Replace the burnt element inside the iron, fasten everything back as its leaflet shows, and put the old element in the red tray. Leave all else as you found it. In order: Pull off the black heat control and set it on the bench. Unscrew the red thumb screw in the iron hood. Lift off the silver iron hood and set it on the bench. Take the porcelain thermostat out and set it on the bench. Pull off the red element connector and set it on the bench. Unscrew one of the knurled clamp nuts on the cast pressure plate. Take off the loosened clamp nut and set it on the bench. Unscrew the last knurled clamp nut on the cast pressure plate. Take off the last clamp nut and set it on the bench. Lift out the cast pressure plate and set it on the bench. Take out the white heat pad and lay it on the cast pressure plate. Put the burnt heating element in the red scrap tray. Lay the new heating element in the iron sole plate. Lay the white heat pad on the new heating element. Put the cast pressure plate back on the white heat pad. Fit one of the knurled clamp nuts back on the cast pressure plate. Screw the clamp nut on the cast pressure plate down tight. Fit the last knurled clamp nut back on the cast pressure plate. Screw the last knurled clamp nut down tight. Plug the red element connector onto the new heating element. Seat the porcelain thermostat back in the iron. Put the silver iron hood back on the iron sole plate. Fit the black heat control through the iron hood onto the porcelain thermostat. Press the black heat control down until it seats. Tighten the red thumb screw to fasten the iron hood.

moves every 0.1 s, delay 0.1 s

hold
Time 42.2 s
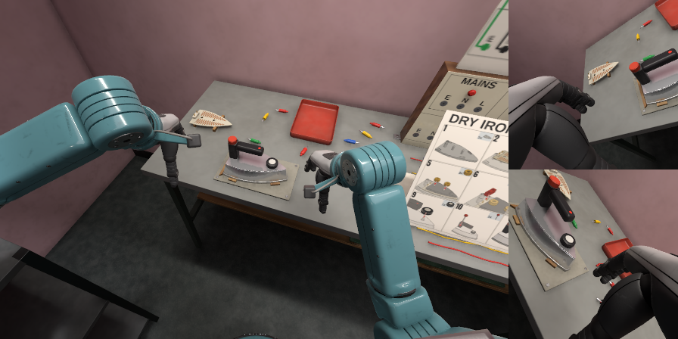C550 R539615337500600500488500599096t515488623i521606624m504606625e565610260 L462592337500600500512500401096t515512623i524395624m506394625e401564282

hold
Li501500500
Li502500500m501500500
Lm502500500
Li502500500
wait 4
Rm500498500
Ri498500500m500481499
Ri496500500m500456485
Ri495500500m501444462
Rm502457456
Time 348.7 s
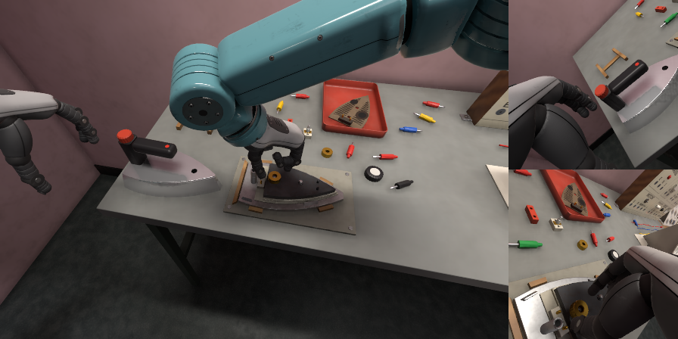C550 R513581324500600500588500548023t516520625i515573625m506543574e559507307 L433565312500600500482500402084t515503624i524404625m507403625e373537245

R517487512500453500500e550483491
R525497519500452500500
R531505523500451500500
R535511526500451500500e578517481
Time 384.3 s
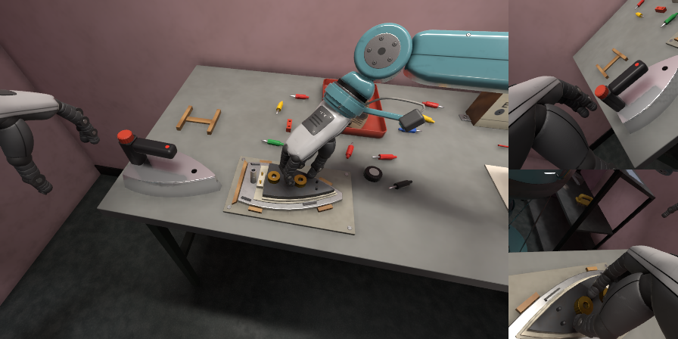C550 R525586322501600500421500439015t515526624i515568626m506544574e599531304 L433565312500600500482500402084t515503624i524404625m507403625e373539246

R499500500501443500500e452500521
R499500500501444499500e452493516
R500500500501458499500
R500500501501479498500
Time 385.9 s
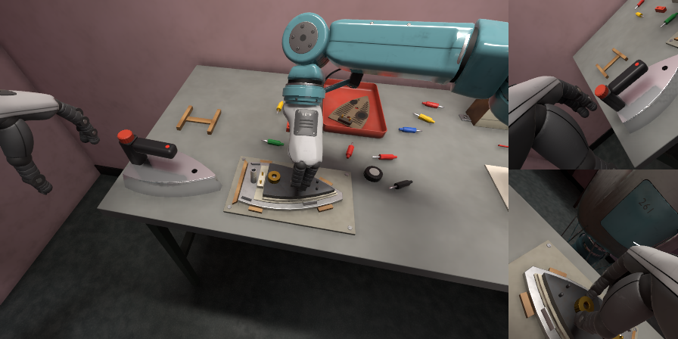C550 R524587321501600500482501402008t515530624i515562626m507544572e583530310 L433565312500600500482500402084t515503624i524404625m507403625e373538246

R501500501500557501500m500500497
R501500501500557500500m500500497e545490475
R501500500500556500500m500500497
R501500500500552501500
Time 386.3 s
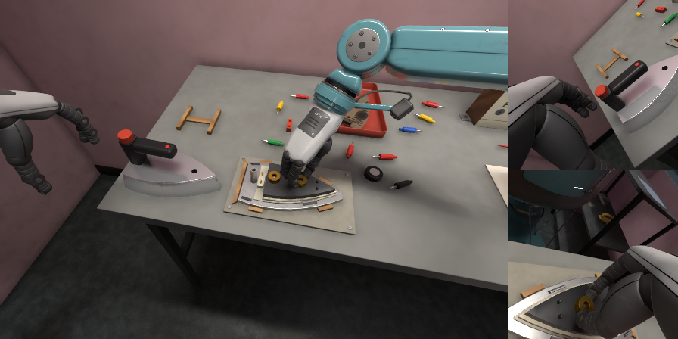C550 R524587322501600500417501444008t514531624i516562626m507544569e602528302 L433565312500600500482500402084t515503624i524404625m507403625e373538246

R501500500500547501500t503514496m500500497e520476480
R501500500500543501500
R501500500500538500500m500500497
R501500499500534500500e501482493
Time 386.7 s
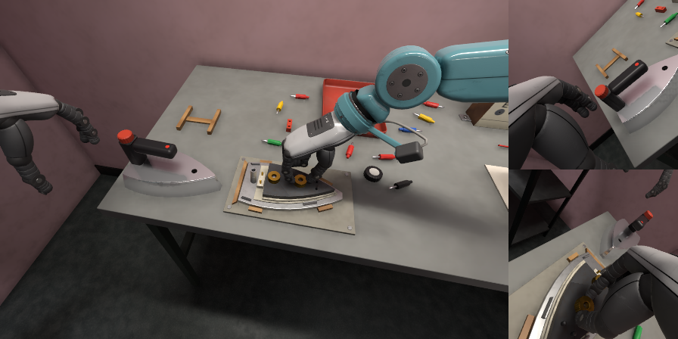C550 R524587322501600499402501518008t515530624i516562626m507544565e611516293 L433565312500600500482500402084t515503624i524404625m507403625e373538246

R500500498500532500500e503498497 Le500500500
R500500498500535500500t503514496m500501499e505518501
R501500499500540500500
R501500500501544500500
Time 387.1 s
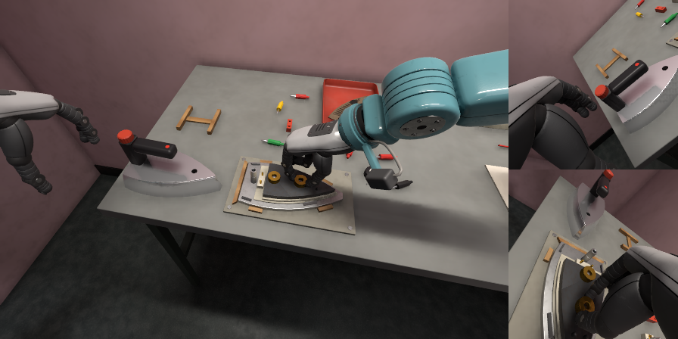C550 R524587321500600499422501563008t514531624i516562626m507545563e612519294 L433565312500600500482500402084t515503624i524404625m507403625e373539246

R500500499501550500500
R500500499500555500500
R499500499500557500500e448495529
R499500500501557499500
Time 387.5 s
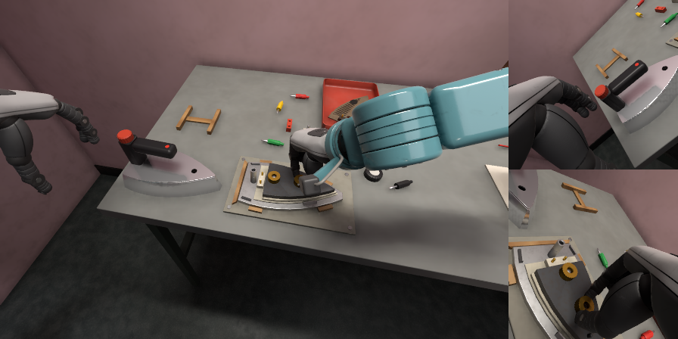C550 R524587322499600498485501599008t515531624i516562626m507545563e597519303 L433565312500600500482500402084t515503624i524404625m507403625e373538246

R499500500501557499500t504514496e444499522
R499500499500557499500e446492514 Le499498499
R499500499500556499500e446475505
R499499499500552499500e453472499
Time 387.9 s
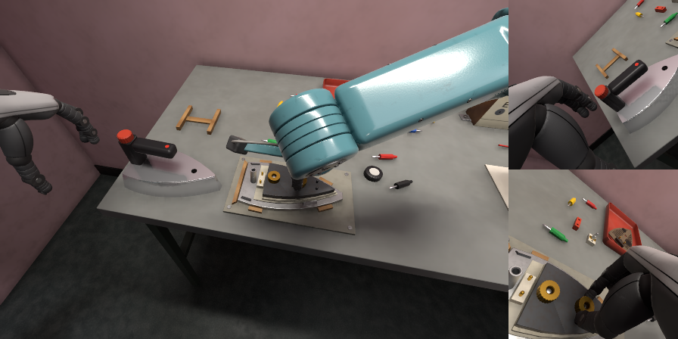C550 R524587321498600500562501578008t515530624i517562626m507545563e575514309 L433565312500600500482500402084t515503624i524404625m507403625e373538245

R499499500500540499500t505515495e468483498
R499499500500528499500
R499499500500523500500
R499499500500522500500e491502501
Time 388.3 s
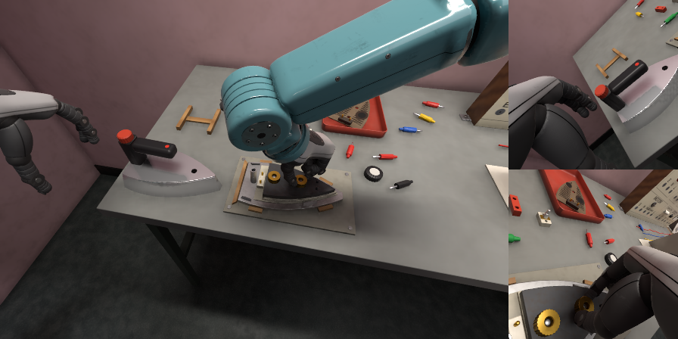C550 R525587321499600500593500536008t516530624i516562626m507545563e566511309 L433565312500600500482500402084t515503624i524404625m507403625e373538246

R498500500500520499500e476474490 Le500501500
R499499501500513500500e475467486
hold
R500499501500502500500
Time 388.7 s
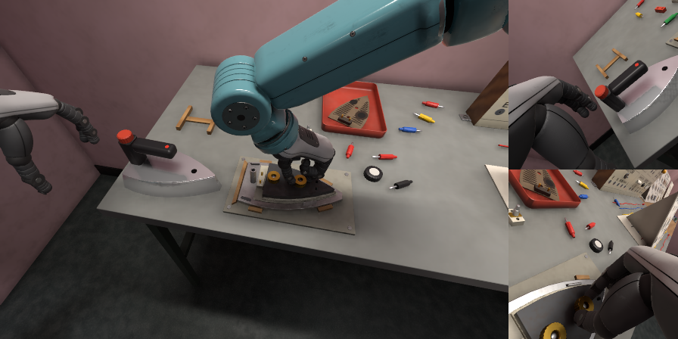C550 R525587321500600500599500513008t516530624i516562626m507545563e559503305 L433565312500600500482500402084t515503624i524404625m507403625e373538246

hold
hold
Rt502508498i500491497
R500499501500499500500t500501500i500499500
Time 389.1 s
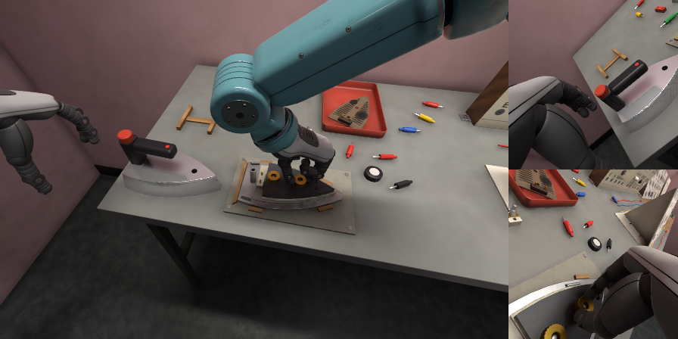C550 R524587321500600500599500512008t516530624i516562626m507545563e559503305 L433565312500600500482500402084t515503624i524404625m507403625e373538246

R500497501500497500500t500499500i500501500
R500496500500492500500t500499500i501501500
R500497500500474500500t500498500i500502500
R500499500500456500500t500497500i500502500e521497499
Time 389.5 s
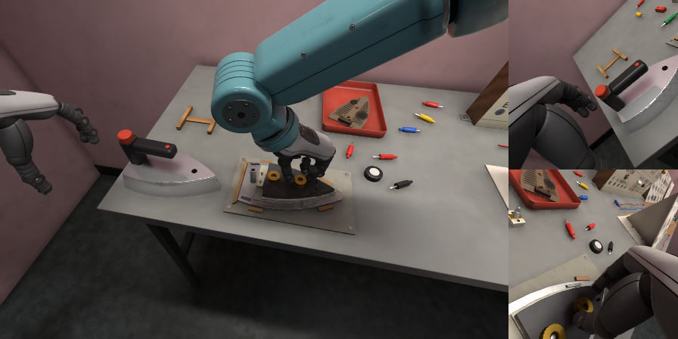C550 R524586322500600500598500522011t516528624i516564626m507545563e561502304 L433565312500600500482500402084t515503624i524404625m507403625e373538246

R500500500500446500500t500496500i500504500
R500500500500444501500t500498500
R500499500500444501500m500499504e540494491
R500500499500444500500m500498507
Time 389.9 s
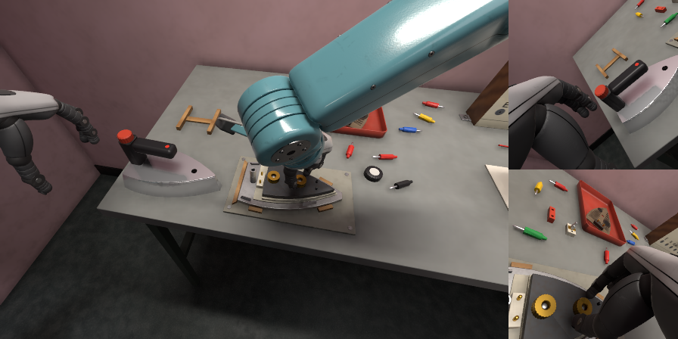C550 R524586322499600500554501584016t516525624i516568626m507545563e575500303 L433565312500600500482500402084t515503624i524404625m507403625e373538245

R500500499500444500500i499500499m500498508e551501486
R500500500500444500500m500500506e560515485
R501500500500444500500t499500500m500500504
R502501501500446501500
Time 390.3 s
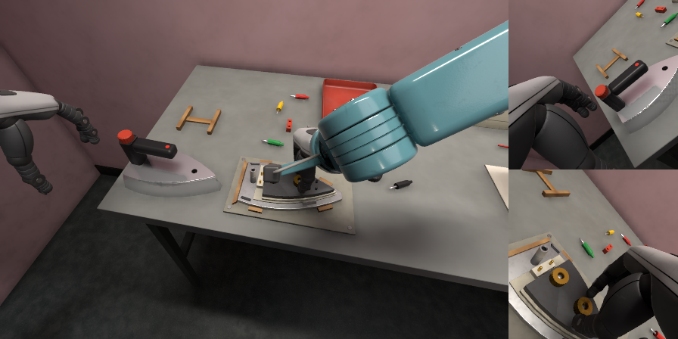C550 R524586321501600499475501597016t516525624i515568625m507543572e598504297 L433565312500600500482500402084t515503624i524404625m507403625e373538246

R501500501500454501500m499500502e529501481
R500500501499464501500
R500500501499469500500
R500500501500471500500e498490496
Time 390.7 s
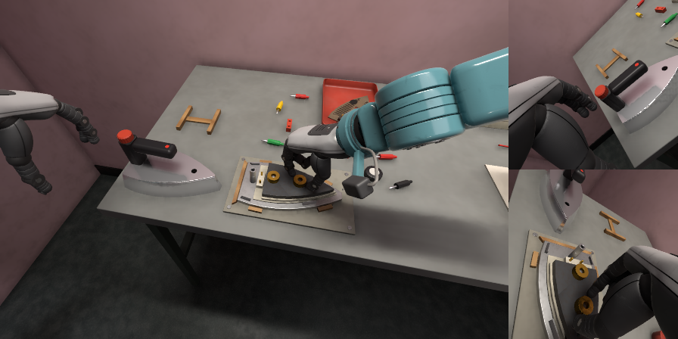C550 R524586321501600499423501563016t515525624i515568625m506543574e605502291 L433565312500600500482500402084t515503624i524404625m507403625e373538246

R500499502501473500500e503504500
R500500502500475500500e514525504
R500501501500475500500
R500500500500474500500e513540507 Le500500500
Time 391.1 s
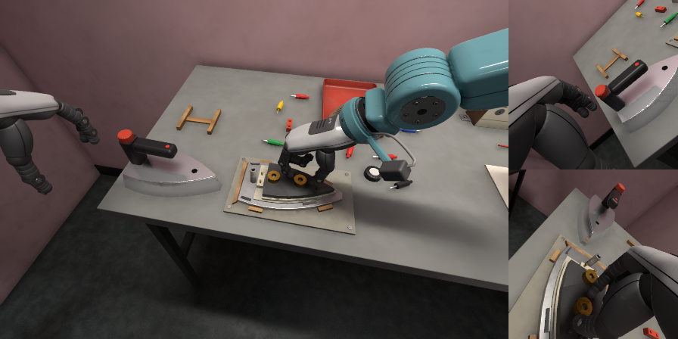C550 R524586322501600499404501530016t515525624i515568625m506543574e609510293 L433565312500600500482500402084t515503624i524404625m507403625e373538246

R500500499500466500500e506548512
R501501500499456500500e495547517
R501501500499448500500
R499500500500445501500
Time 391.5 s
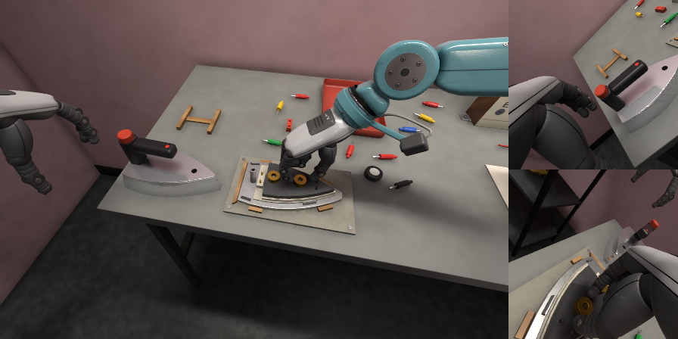C550 R524586321501600499401501485016t515525624i515568625m506543574e609524297 L433565312500600500482500402084t515503624i524404625m507403625e373538246

R499500500500443501500e460510525
R499500500501443500500
R499500500501443499500
R499500500501443499500e451496517
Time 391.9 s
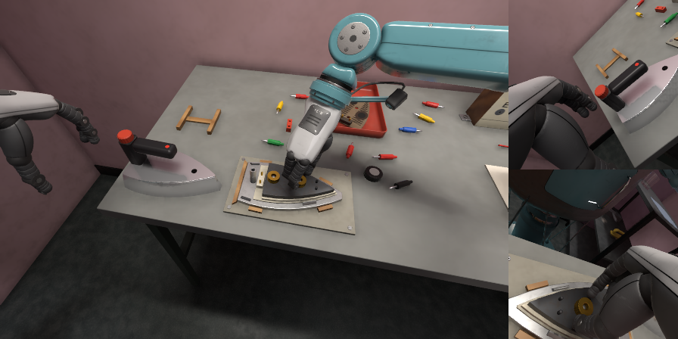C550 R524586321499600500452500412016t515525624i515568625m506543574e589531308 L433565312500600500482500402084t515503624i524404625m507403625e373538246

R500500501501458499500
R500500501501480498500
hold
hold
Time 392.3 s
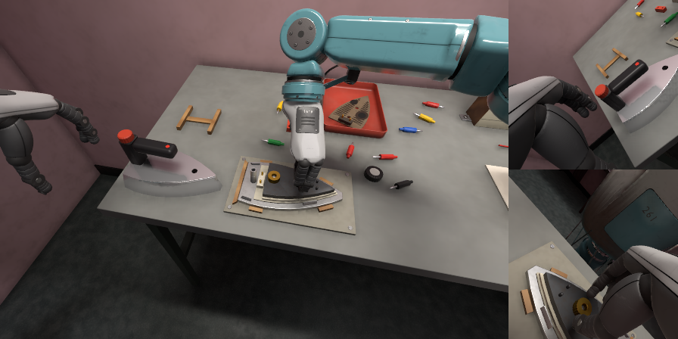C550 R524586321500600500498500400016t515525624i515568625m506543574e580530311 L433565312500600500482500402084t515503624i524404625m507403625e373538246

hold
R500501500t500503500i500498500
R500503500t500505500i500496500
R500503500
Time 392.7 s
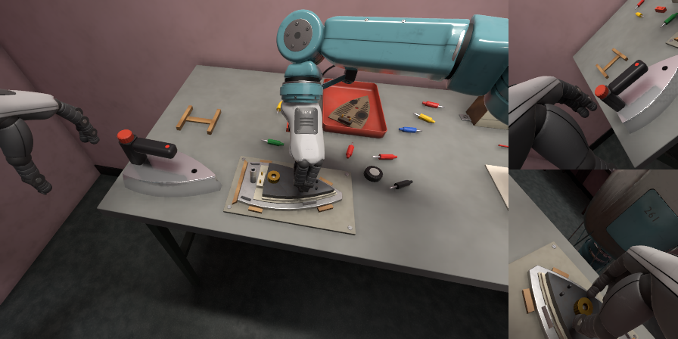C550 R524587321501600500498500400013t515527624i515567625m506543574e580530311 L433565312500600500482500402084t515503624i524404625m507403625e373538246

R500501500500501501500t500504500i500496500
R500500500500502501500t500499500i500496500
R500500500500503500500i500496500
R500500500500507500500t500504499i500497499
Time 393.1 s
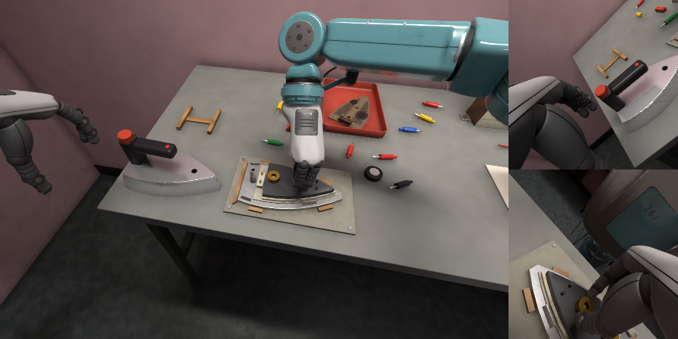C550 R524587321500600500496500400011t515528624i515564626m506543574e581530311 L433565312500600500482500402084t515503624i524404625m507403625e373538246

R500500500500511500500t501512497i501491497m500500498e507496498
R500500500500517500500t502518495i502485495m500500497
R500500500500524500500t502518494i502484494
R500500500500529500500t502515496i502486496m500500497
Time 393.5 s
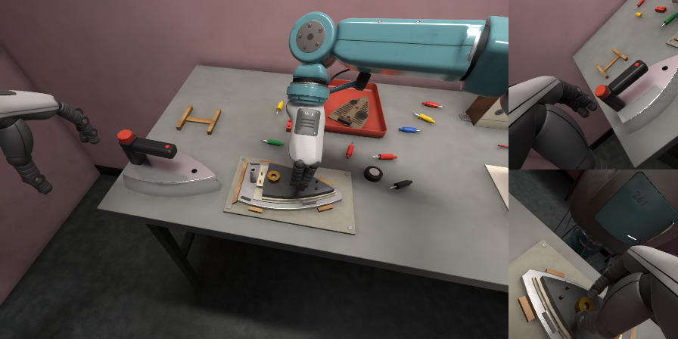C550 R524587321500600500471500404008t515530624i515562625m506543572e586530309 L433565312500600500482500402084t515503624i524404625m507403625e373538246

R500500500500532500500t501509498i501492498m500500497e527498490
R500500500500534500500t501507498i501493498m500500497
R500500500500534500500m500500497
R500500501500534501500m500500497e527495485
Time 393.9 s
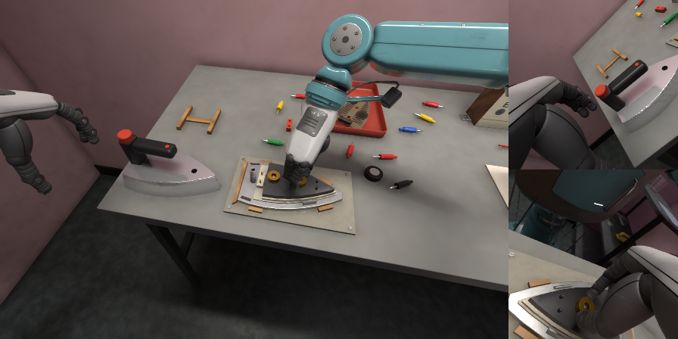C550 R524587321501600500430501429008t515530624i515563625m506544568e598529305 L433565312500600500482500402084t515503624i524404625m507403625e373538246

R500500501500534501500i501493498m500500497
R501500500500534500500t501509498i501491498m500500497
R501500500500534500500t502511498i502489497m500500497
R500500501500534500500t502512497i502488496m500501498e518486485
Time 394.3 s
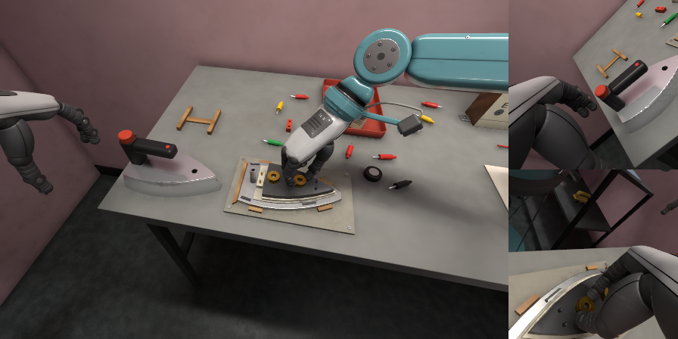C550 R524587322501600500404501471008t515531624i515563625m506544564e608526299 L433565312500600500482500402084t515503624i524404625m507403625e373538246

R500500500500534500500t501513496i502486495m500501498
R501500500500534500500t501515495i502484494
R501500500500534500500t501517495i502483494
R501500500500534500500i503483494
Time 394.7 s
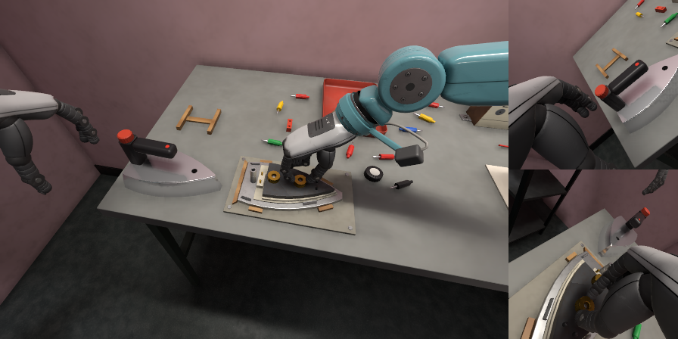C550 R524587321501600500402501520008t515531624i515563625m506545563e612518293 L433565312500600500482500402084t515503624i524404625m507403625e373538246

R501500500500534500500e501491496 Le500501500
R500500500500535500500
R500500500500535500500
R500500501500535500500
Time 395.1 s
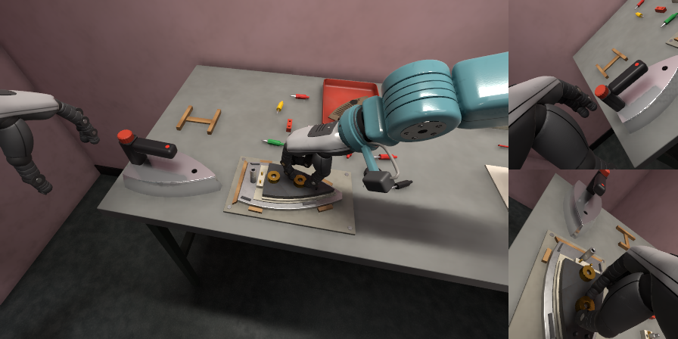C550 R524587321500600499423501564007t514532624i516563625m506545562e611516293 L433565312500600500482500402084t515503624i524404625m507403625e373539246

R501500501500535500500
R501500501500535500500e481498514
R500500501500535500500
R500500500500535499500
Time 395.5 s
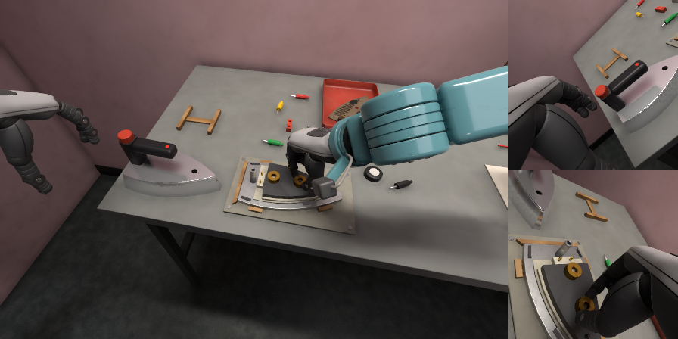C550 R524587322500600499464501593008t515531624i516563625m506545562e604517299 L433565312500600500482500402084t515503624i524404625m507403625e373539246

R500500500500535499500t502511497i501488497e467496518
R501500500500534500500t501506498i500493498
R501500500500534500500e466495513
R500500500500534500500t501507498e463492511
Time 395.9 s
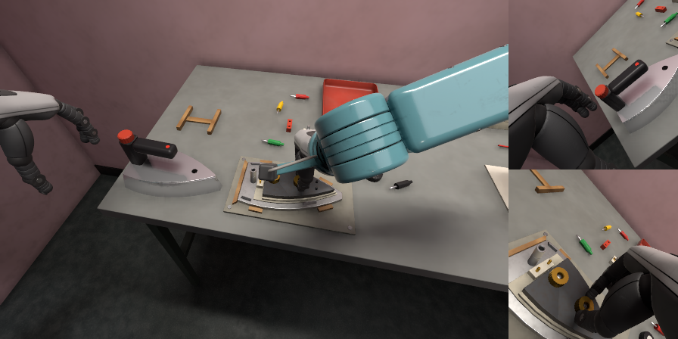C550 R524587322499600499514501599009t515530624i515563625m506545562e590515305 L433565312500600500482500402084t515503624i524404625m507403625e373539246

R500500500500534499500
R501500500500534499500
R501500500500535500500e472503507
R500499499500535500500e473497504 Le499496498
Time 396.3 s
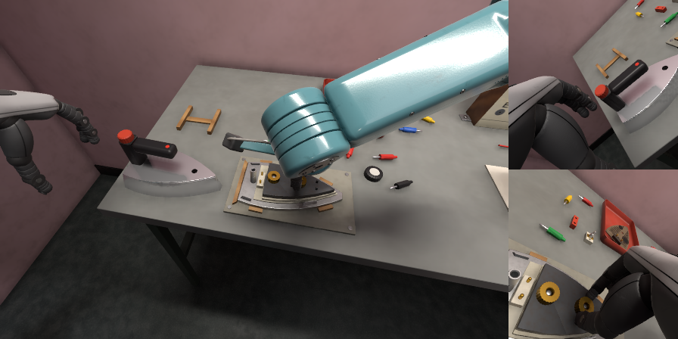C550 R524587322499600499560501580010t513529624i515563625m506545562e577515309 L433565312500600500482500402084t515503624i524404625m507403625e373539246

R500500499500534500500t503511498i501491498e473491501
R499500500500534500500t504509498i501492498e474488499
R499500501500533500500t504511497i501491497e474486497
R499500501500531500500t505513497i502489497
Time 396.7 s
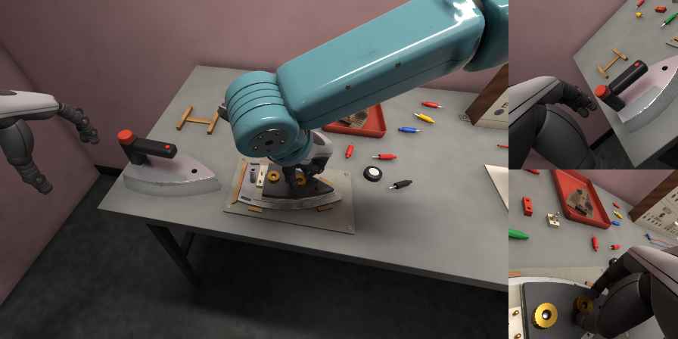C550 R524587321499600500591501542008t513530624i515563625m506545562e567510308 L433565312500600500482500402084t515503624i524404625m507403625e373538245

R499500500500529500500t505508498i501494498e480488496
R500500500500522500500t506508498i501493498e480479491
Rt506510497i500491497
Rt507512497i501489497
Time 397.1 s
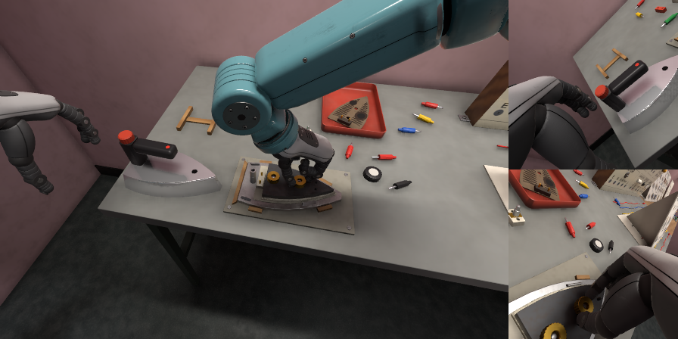C550 R524587322500600500599500513008t512531624i516563625m506545562e560505306 L433565312500600500482500402084t515503624i524404625m507403625e373538246

Rt507514496i502486496
Rt507516495i502485495
R500500501500501500500t507518495i502484495e498496498
R500500501500504500500e491491495
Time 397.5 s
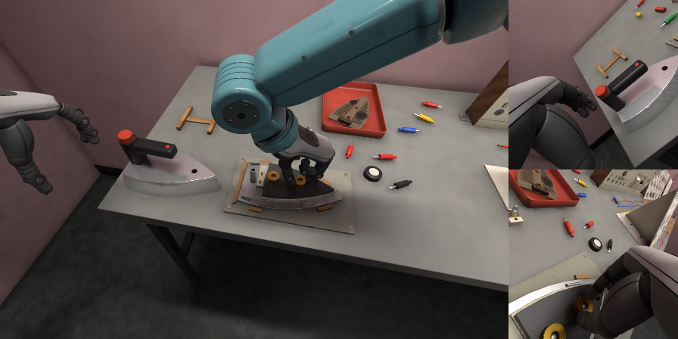C550 R524587321499600500599501512008t512531624i515563625m506545562e560504306 L433565312500600500482500402084t515503624i524404625m507403625e373538245

R500499501500507500500t508518495e487488493
R500499501500509500500e487487492
R500500502500508500500e489489493
R500500502501505500500
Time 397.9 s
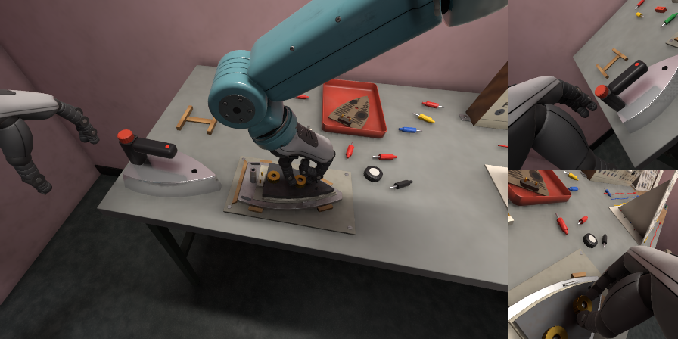C550 R524587321500600500600500502007t512532624i515562625m506545562e555499303 L433565312500600500482500402084t515503624i524404625m507403625e373538246

hold
hold
R500500500500500500500
hold
hold
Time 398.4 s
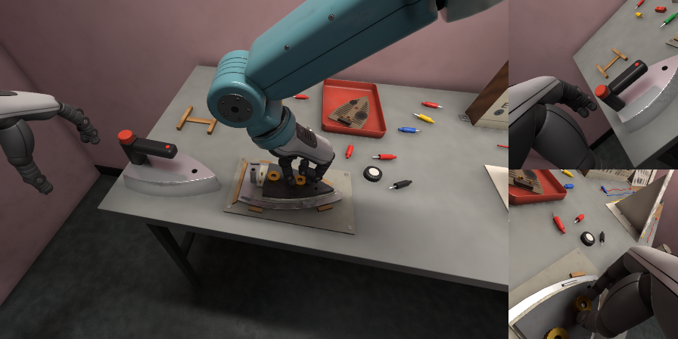C550 R524587321500600500600500500006t513532624i515562625m506545562e554499302 L433565312500600500482500402084t515503624i524404625m507403625e373538246

hold
hold
R500500500
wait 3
R500500503t505511497i502490497
R501500505t501503499i500498499
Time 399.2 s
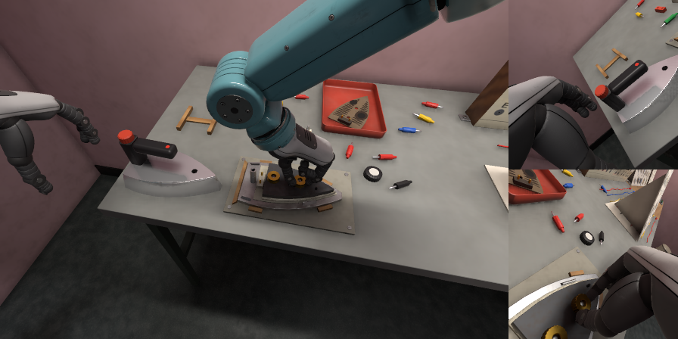C550 R524587321500600500600500500006t514532624i515562625m506545562e554499302 L433565312500600500482500402084t515503624i524404625m507403625e373538246

Rt500499500i500501500
Rt501499500i500501500
R500500502t502498500i500501500
R500498501500499500500t502498500i500502500
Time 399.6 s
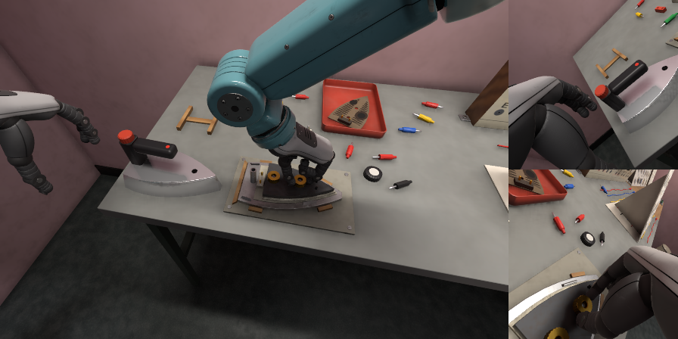C550 R524587321500600500600500500010t512530624i515564625m506545562e554499302 L433565312500600500482500402084t515503624i524404625m507403625e373538246

R500491501500491500500t502493500i500507500m500500502e509498500
R500481502500482500500t502486500i500514500m500499507e515492497
R500474509500469500500t501488500i500511500m500500507e522490496
R500472520500460500500t501493500i500506500m500500506e530493497
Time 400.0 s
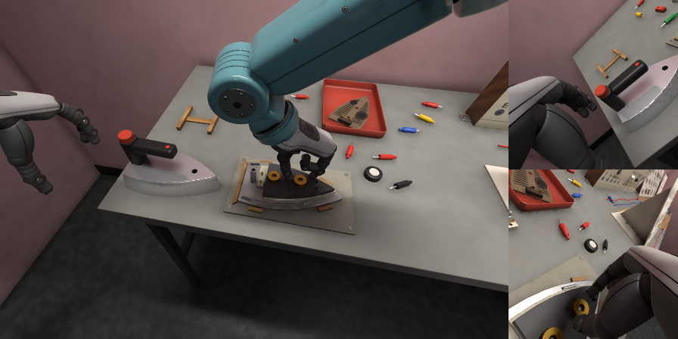C550 R524582322500600500598500519024t515520624i515574625m506544567e560496301 L433565312500600500482500402084t515503624i524404625m507403625e373538245

R500485537500458500500m500500506
R500501552500460500500
R500511559500463500500
R501514560500465500500e517516507
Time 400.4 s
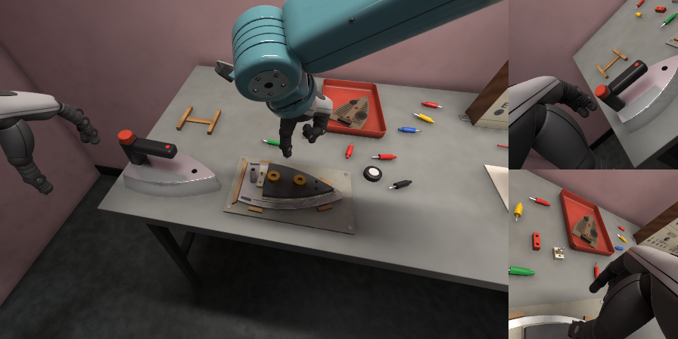C550 R524577336500600499575501566030t515516624i515577625m506544573e568498302 L433565312500600500482500402084t515503624i524404625m507403625e373538245

R501515560501466501500
R500514559501467501500
R501512550501472501500e515528509
R501510538501479501500e512525507
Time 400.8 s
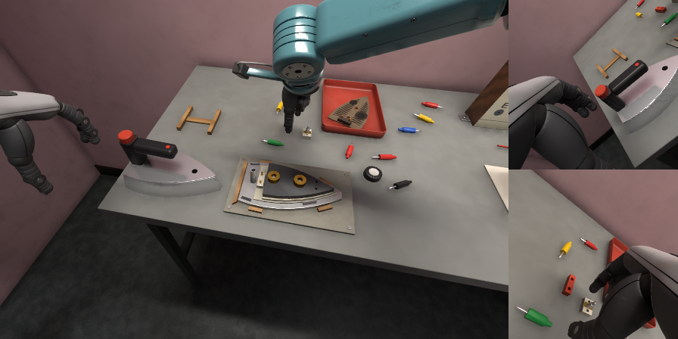C550 R524583364500600498530501595030t515516624i515577625m506544574e576509307 L433565312500600500482500402084t515503624i524404625m507403625e373538246

R501506521501489501500e506515504
hold
hold
hold
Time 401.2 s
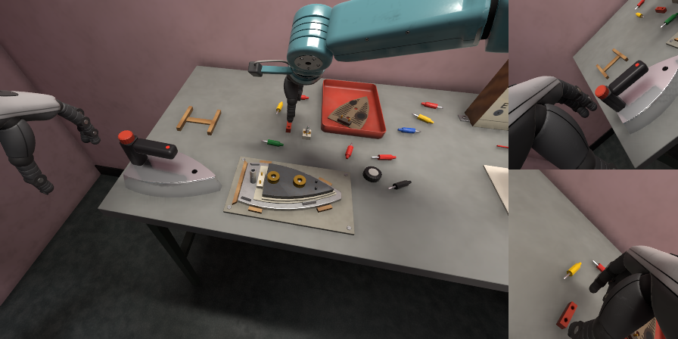C550 R524585372500600499516501599030t515516624i515577625m506544574e578514308 L433566313500600500482500402084t515503624i524404625m507403625e373538246

hold
hold
R499510500
R499520500
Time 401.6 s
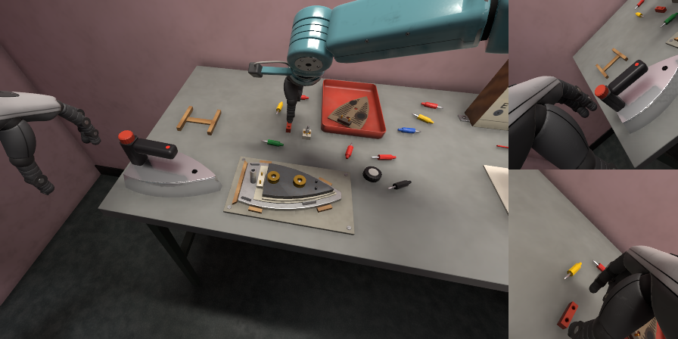C550 R524586372499600500516500599030t515516624i515577625m506544574e578514309 L433566313500600500482500402084t515503624i524404625m507403625e373538246

R499526499
R500524499
R500516499
R500506500
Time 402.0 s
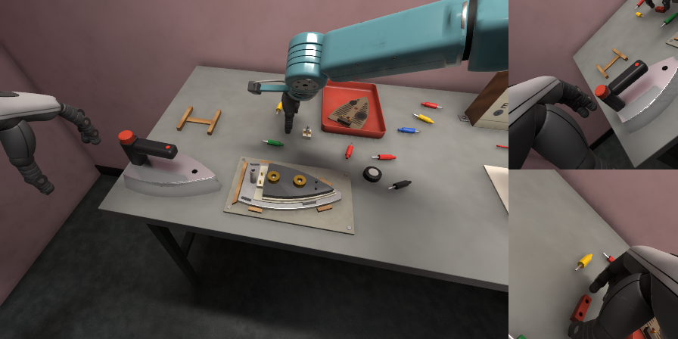C550 R524596371500600499516501599030t515516624i515577625m506544574e577519310 L433566313500600500482500402084t515503624i524404625m507403625e373538246

hold
hold
Rt500506500i500495500
hold
hold
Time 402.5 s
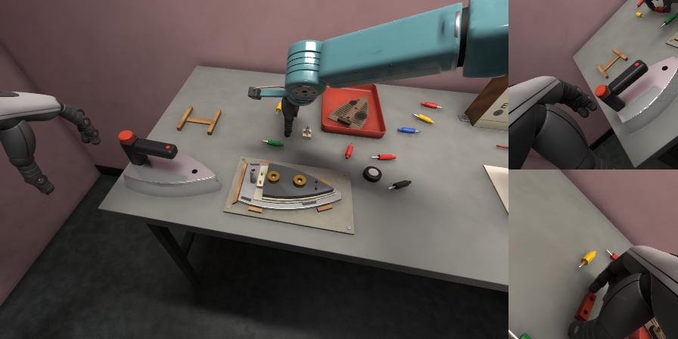C550 R523596371499600499516501599026t515518624i515575625m506544574e577520310 L433566313500600500482500402084t515503624i524404625m507403625e373538246

Rt500504500i500495500
Rt500504500
Rt500504500i500496500
Rt500502500i500498500
Rt500507498i501492498m500500498
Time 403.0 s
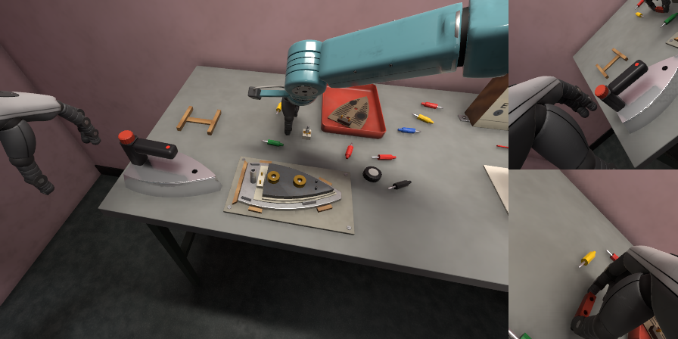C550 R523596371499600500516501599020t515523625i515571626m506544574e577520310 L433566313500600500482500402084t515503624i524404625m507403625e373538246

Rt501513497i502486497m500500497
R500499500t501515496i502484496m500500497
R500490500t501515496m500500497
R499480498t501516496m500500497
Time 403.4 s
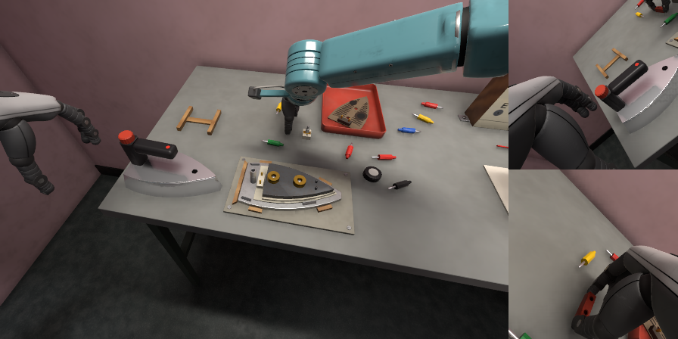C550 R523595371500600499516501599018t516524624i516570625m506544570e577519310 L433566313500600500482500402084t515503624i524404625m507403625e373538245

R495470487m500500497e503477493
R489466473i502485496m500500497
R483473458500500499500
R479485447m500500497
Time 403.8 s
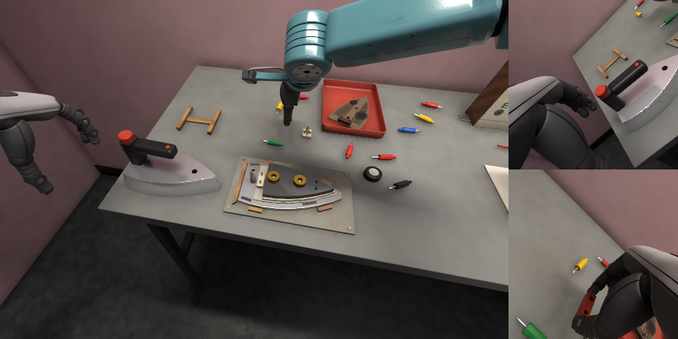C550 R520582361500600500516500599018t515524624i516570625m506544567e578509306 L433565312500600500482500402084t515503624i524404625m507403625e373538245

R478492442e491482494
R477493442500501500500m500500497e486481494
R477494443e483483495
R479496446e480489497
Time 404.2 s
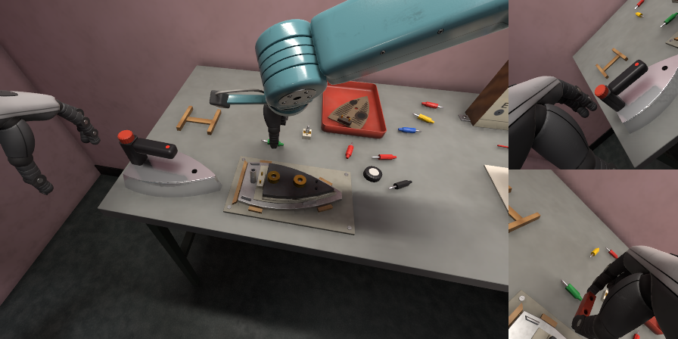C550 R511579337500600501517499599018t515524624i516570625m506544564e574501304 L433565312500600500482500402084t515503624i524404625m507403625e373538245

R485506461m500501499e481496500
R491515476
R495513489
hold
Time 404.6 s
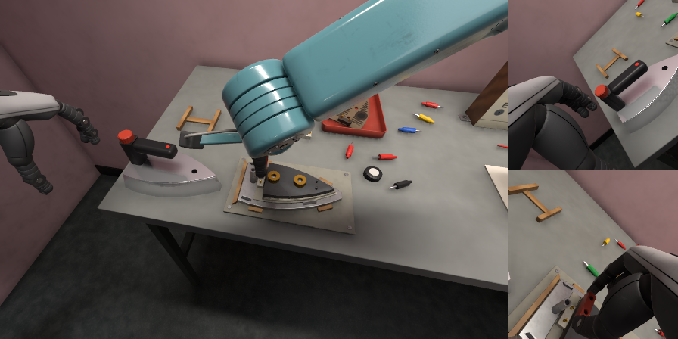C550 R506582325500600501517499599018t515524624i516570625m506545563e567501304 L433565312500600500482500402084t515503624i524404625m507403625e373538245

R500500500499500500500
hold
hold
R499501501500501500500
